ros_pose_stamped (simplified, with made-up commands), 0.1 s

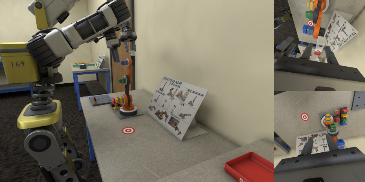R 384 69 1145, 20 0 -98, 0 100 0, 44. L 514 159 1198, 0 -51 -86, 100 0 0, 44. Base. Camera 114 -857 1242, 38 88 -29, 92 -40 -1
right_pose: {position: {x: 0.3837, y: 0.0693, z: 1.1446}, orientation: {x: -0.002, y: 0.995, z: -0.002, w: 0.100}}
right_gripper: {position: 0.0437}
left_pose: {position: {x: 0.5142, y: 0.1586, z: 1.1984}, orientation: {x: 0.682, y: 0.683, z: -0.185, w: 0.185}}
left_gripper: {position: 0.0436}
base: {forward: 0.0000, left: 0.0000, turn_left: 0.000}

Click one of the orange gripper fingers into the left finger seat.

right_pose: {position: {x: 0.3835, y: 0.0696, z: 1.1445}, orientation: {x: -0.002, y: 0.995, z: -0.002, w: 0.100}}
left_pose: {position: {x: 0.4926, y: 0.1976, z: 1.2147}, orientation: {x: 0.682, y: 0.682, z: -0.184, w: 0.188}}
